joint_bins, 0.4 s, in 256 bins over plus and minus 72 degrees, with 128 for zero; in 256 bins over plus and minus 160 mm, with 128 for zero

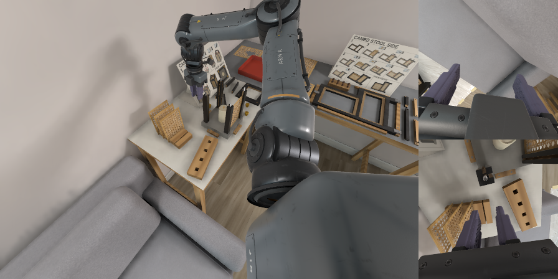R joints 19 112 -40 87 -73 23 22, 266 -701 271, -2 3 -100, -83 55 3, 28. L joints 44 -11 -6 64 -11 -109 23, 634 97 176, 0 0 -100, 0 -100 0, 94. Torso joints 532. Base. Head -86 55. Camera 165 -72 795, 4 -58 -82, -100 -7 0

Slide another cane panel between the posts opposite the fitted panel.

88 114 177 115 117 118 130 75 128 128 128 128 128 128 128 255 128 128 128 128 128 128
